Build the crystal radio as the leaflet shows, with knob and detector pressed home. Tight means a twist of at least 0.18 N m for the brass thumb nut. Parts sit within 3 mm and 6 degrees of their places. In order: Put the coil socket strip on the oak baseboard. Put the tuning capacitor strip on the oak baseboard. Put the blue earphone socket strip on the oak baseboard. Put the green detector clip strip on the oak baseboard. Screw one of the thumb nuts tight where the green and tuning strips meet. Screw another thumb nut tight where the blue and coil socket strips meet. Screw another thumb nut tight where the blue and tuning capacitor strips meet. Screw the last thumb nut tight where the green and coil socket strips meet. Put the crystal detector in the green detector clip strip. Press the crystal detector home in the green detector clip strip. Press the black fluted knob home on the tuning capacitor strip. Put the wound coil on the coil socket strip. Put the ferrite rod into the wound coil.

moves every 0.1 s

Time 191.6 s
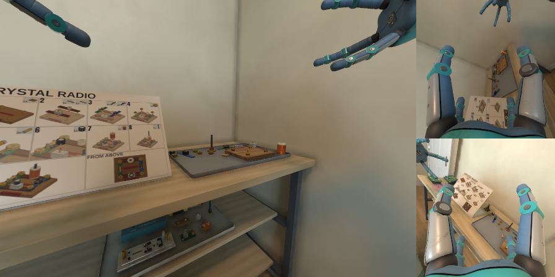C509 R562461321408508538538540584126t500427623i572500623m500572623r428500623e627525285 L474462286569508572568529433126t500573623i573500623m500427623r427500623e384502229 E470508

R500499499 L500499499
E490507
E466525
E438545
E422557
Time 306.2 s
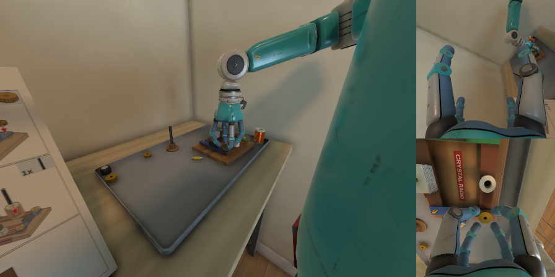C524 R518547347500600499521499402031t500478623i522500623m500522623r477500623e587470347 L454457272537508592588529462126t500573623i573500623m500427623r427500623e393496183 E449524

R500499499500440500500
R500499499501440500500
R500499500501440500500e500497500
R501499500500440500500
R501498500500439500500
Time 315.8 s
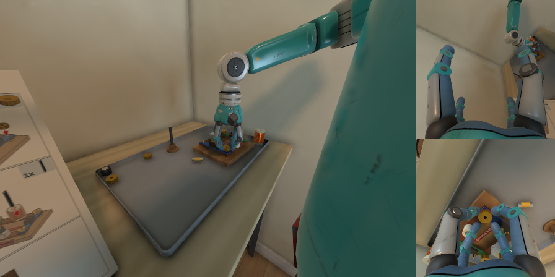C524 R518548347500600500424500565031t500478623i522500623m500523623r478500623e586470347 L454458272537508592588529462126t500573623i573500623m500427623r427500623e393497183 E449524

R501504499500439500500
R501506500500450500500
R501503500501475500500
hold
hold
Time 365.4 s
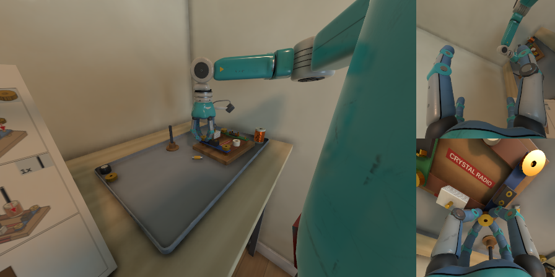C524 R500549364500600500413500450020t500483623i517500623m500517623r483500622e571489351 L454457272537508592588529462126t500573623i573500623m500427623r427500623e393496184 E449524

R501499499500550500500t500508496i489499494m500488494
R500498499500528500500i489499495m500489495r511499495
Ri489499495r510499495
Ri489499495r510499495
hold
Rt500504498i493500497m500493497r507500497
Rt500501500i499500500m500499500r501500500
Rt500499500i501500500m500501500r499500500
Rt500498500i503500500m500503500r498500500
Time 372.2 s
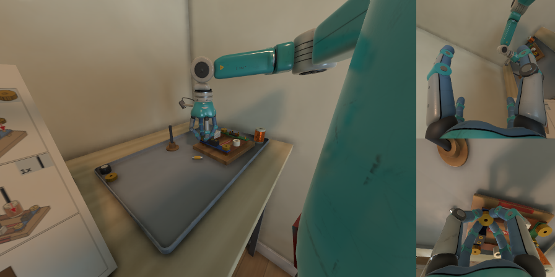C524 R500549364500600500598500517020t500484623i517500622m500517623r484500622e571485352 L454457272537508592588529462126t500573623i573500623m500427623r427500623e393496184 E449524

R501498499500560500500
R502498499500560501500m501483491
R502499499500560501500
R501498499499560500500
R501498499499560500500
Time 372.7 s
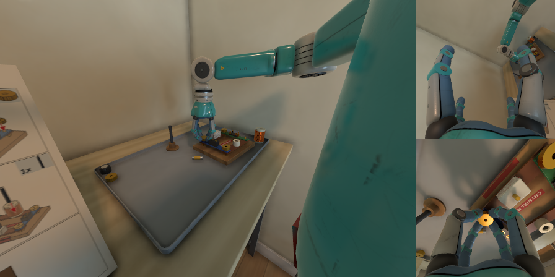C524 R500549364500600499559499419020t500484623i517500622m500517623r483500622e571487352 L454457272537508592588529462126t500573623i573500623m500427623r427500623e393496184 E449524

R501498499500560500500
R501498499500560500500
R500498499500559500500
R500498499500561500500
R500498499500561500500
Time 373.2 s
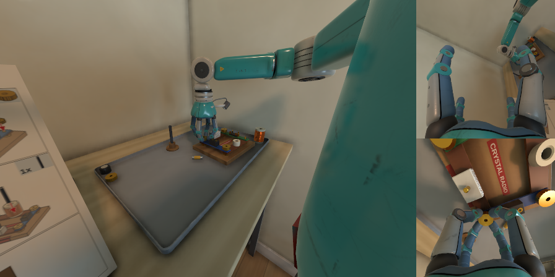C524 R500549364500600500454500411020t500484623i517500622m500517623r483500622e571489351 L454457272537508592588529462126t500573623i573500623m500427623r427500623e393496184 E449524

R500498499500560500500e500501500
R500499499500560500500
R500499499500550501500
R500498499500528501500
R500498499500509500500
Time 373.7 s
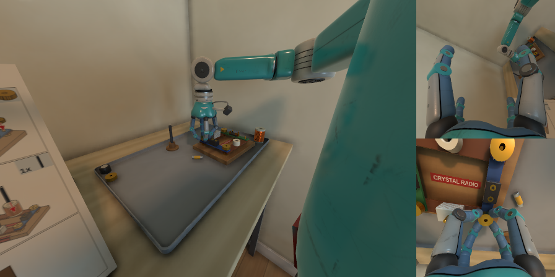C524 R500549364500600500402500481020t500484623i517500622m500517623r483500622e571490351 L454457272537508592588529462126t500573623i573500623m500427623r427500623e393496184 E449524

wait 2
Rt500507497i490500496m500490496r510500496
Rt500501499i498500499m500498499r502500499
Rt500499500i501500500m500501500r499500500
Rt500498500i502500500m500502500r498500500
Rt500497500i503500500m500503500r497500500
hold
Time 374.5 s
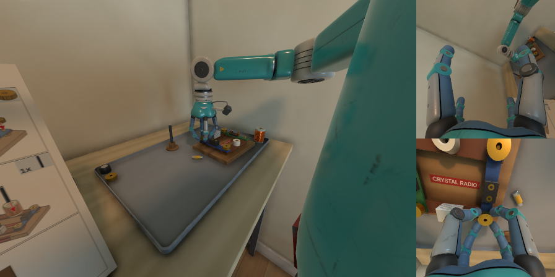C524 R500549364500600500402500482026t500480623i519500622m500520623r480500623e571490351 L454457272537508592588529462126t500573623i573500623m500427623r427500623e393496184 E449524

hold
Rt500498500
R501497500500491500500i501500500m500501500r499500500
R501493500500468500500i502500500m500501500r499500500
R500491500500449500500t500499500
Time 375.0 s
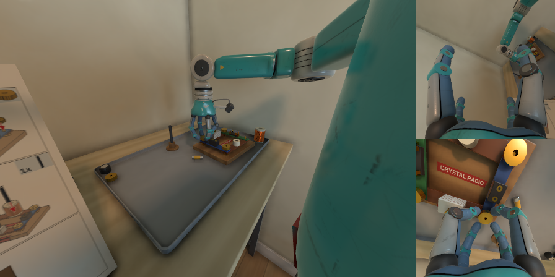C524 R500547364500600500412500453030t500478623i521500623m500522623r478500623e571489351 L454457272537508592588529462126t500573623i573500623m500427623r427500623e393496184 E449524

R500494499500442500500m500501500r499500500
R501498499500440500500
R501499500501440500500
R500499500501440501500
R500499499500440500500
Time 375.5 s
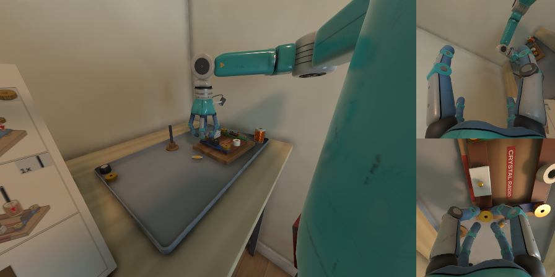C524 R500546364500600500502500400031t500478623i522500623m500522623r478500623e571487352 L454457272537508592588529462126t500573623i573500623m500427623r427500623e393496184 E449524

R501499499500440499500
R501498500501440500500
R501498500501440500500
R501499499500440500500
R500499499500440500500
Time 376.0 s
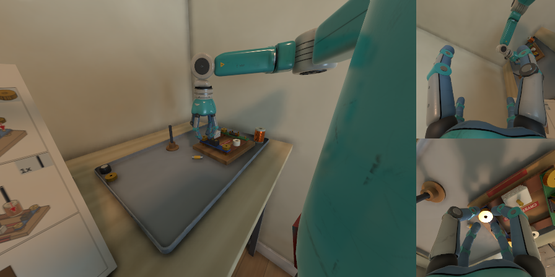C524 R500547364500600499591500458031t500478623i522500623m500522623r478500623e571485352 L454457272537508592588529462126t500573623i573500623m500427623r427500623e393496184 E449524

R500498500500440500500
R501498500501440500500
R501499500501440500500
R501499500500440500500
R500498500500440500500
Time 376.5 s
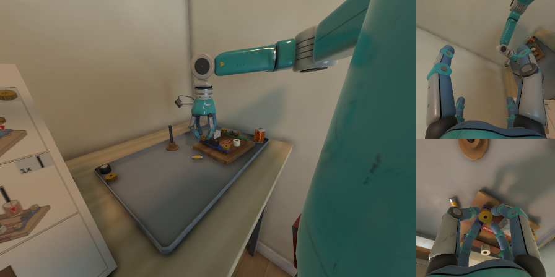C524 R500546364500600499578500563031t500478623i522500623m500522623r478500623e571484352 L454457272537508592588529462126t500573623i573500623m500427623r427500623e393496184 E449524

R500499499500441500500
R501499499501441500500
R501499499501440500500
R500498499500440500500
R500498500500440500500
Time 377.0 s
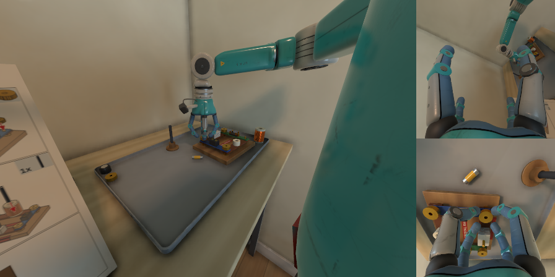C524 R500546364500600499479501598031t500478623i522500623m500522623r478500623e571482353 L454457272537508592588529462126t500573623i573500623m500427623r427500623e393496184 E449524

R501499500501440500500
R501499500501440500500
R500498500501440500500
R500500500500450500500
R501504499500472499500
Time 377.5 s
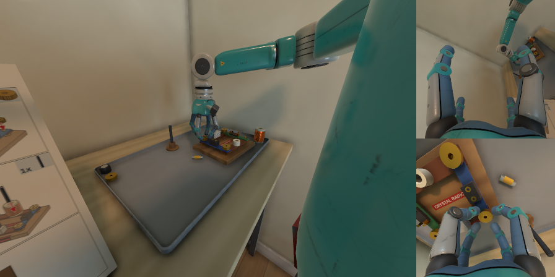C524 R500547364500600499406500535031t500478623i522500623m500522623r478500623e571481353 L454457272537508592588529462126t500573623i573500623m500427623r427500623e393496184 E449524

R501506499
hold
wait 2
Rt500505500i496500500m500495500r504500500
hold
Rt500505500r504500500
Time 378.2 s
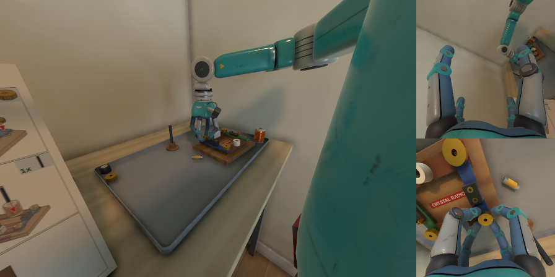C524 R500548364500600500405500532025t500481623i520500623m500520623r480500623e570482353 L454457272537508592588529462126t500573623i573500623m500427623r427500623e393496184 E449524

Rt500504500i496500500m500495500r505500500
Rt500500499i496500500m500499500
Rt500501500i498500501r501500500
Rt500506497i495500497m500492496r507500496
Rt500511496i488500494m500485493r513500493
Rt500514493i483500490m500481490r518500490
hold
R500499500500509501500i484500492
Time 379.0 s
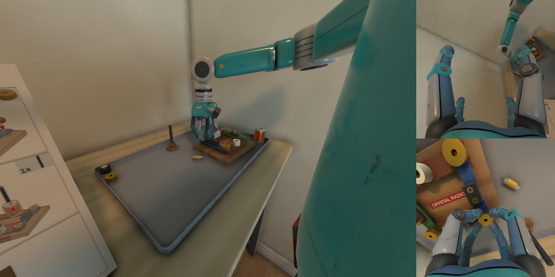C524 R500549364500600500406500534020t500484623i516500622m500517623r483500622e570482353 L454457272537508592588529462126t500573623i573500623m500427623r427500623e393496184 E449524

R500499500500532501500t500509496i489500495m500487494r512500495
R500498500500551500500
R500498500500558500500t500508496i490500495r511500495
R500499500500560501500
R501499500500560501500t500509496
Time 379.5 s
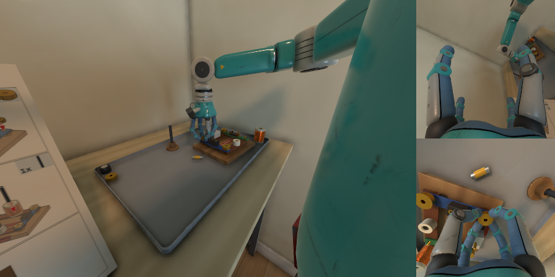C524 R500549364500600500473500596020t500483623i517500622m500517623r483500623e571483352 L454457272537508592588529462126t500573623i573500623m500427623r427500623e393496184 E449524

R501499499499560501500
R500499500499560500500
R500499500499561500500
R501499499500560500500
R501499499500560500500
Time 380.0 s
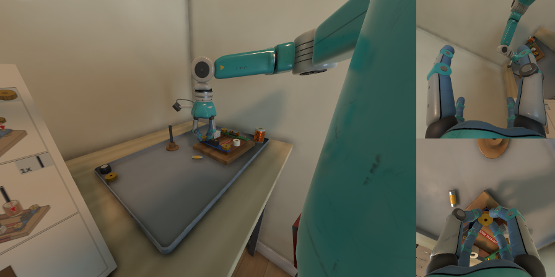C524 R500549364500600500575500567020t500483623i517500622m500517623r483500622e571485352 L454457272537508592588529462126t500573623i573500623m500427623r427500623e393496184 E449524

R500499499500560501500
R501499499500561501500e500500500
R501499499500560501500
R500499499499560500500
R500499499499560500500
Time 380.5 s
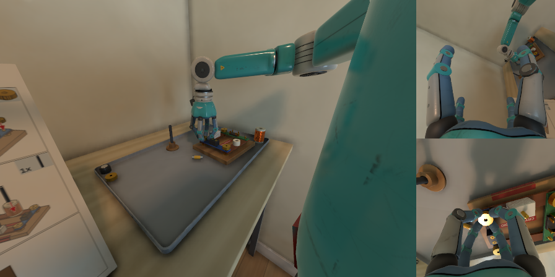C524 R500549364500600500592500462020t500483623i517500622m500517623r483500622e571486352 L454457272537508592588529462126t500573623i573500623m500427623r427500623e393496184 E449524

R500499499499560500500
R501499499500560501500t500510495i488500494m500486493r513500494
R500499499500560501500t500511494i486500493m500484492r515500493
R500499499500559500500t500513494i484500492m500483491r516500492
R500499499499560500500t500511494i486500493m500484492r514500493
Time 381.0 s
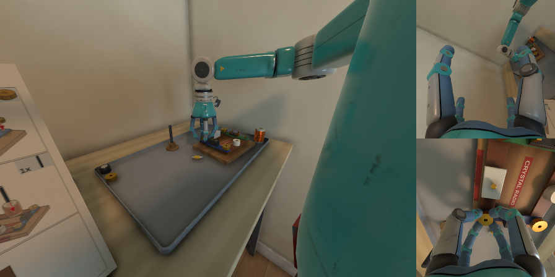C524 R500549364500600500507500400020t500484623i517500622m500517623r483500622e571488352 L454457272537508592588529462126t500573623i573500623m500427623r427500623e393496184 E449524

R500499499499560501500t500513494i484500492m500483491r516500492
R500499499500561501500
R500499499500560500500
R500499499499560500500
R500499499499560501500
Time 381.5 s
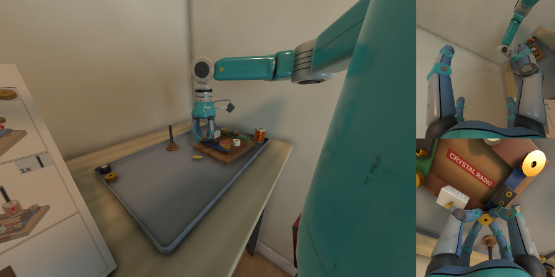C524 R500549364500600499414500450020t500484623i517500622m500517623r483500622e571491351 L454457272537508592588529462126t500573623i573500623m500427623r427500623e393496184 E449524

R500499499500551501500
R500499499500529500500
Rt500511494i488500494m500485493r514500493
Rt500512494i486500493m500483492r516500492
Rt500513493i485500492m500483491
Rt500508496i491500496m500489495r510500495
Rt500501499i498500499m500498499r502500499
Rt500499500i501500500m500501500r499500500
Rt500498500i503500500m500503500r498500500
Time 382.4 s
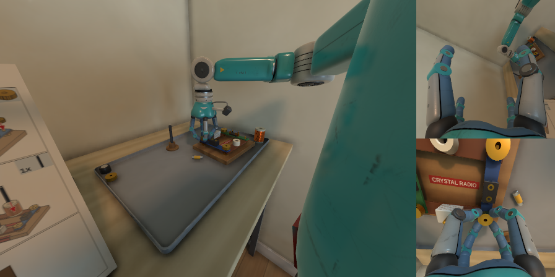C524 R500549364500600500401500483023t500482623i518500622m500518623r481500623e571492351 L454457272537508592588529462126t500573623i573500623m500427623r427500623e393496184 E449524

Rt500497500i504500500m500504500r497500500
Rt500497500r497500500
Ri501500500
Rt500498500i501500500
R501497500500492500500m500501500
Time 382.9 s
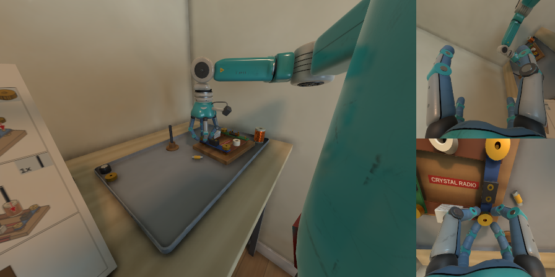C524 R500549364500600500402500482030t500478623i521500622m500522623r478500623e571492351 L454457272537508592588529462126t500573623i573500623m500427623r427500623e393496184 E449524

R501493500501470500500i501500501
R500491500501452500500i501500501
R500494500501445500500i501500501r499500500
R501497500501444500500
R501499500500444499500
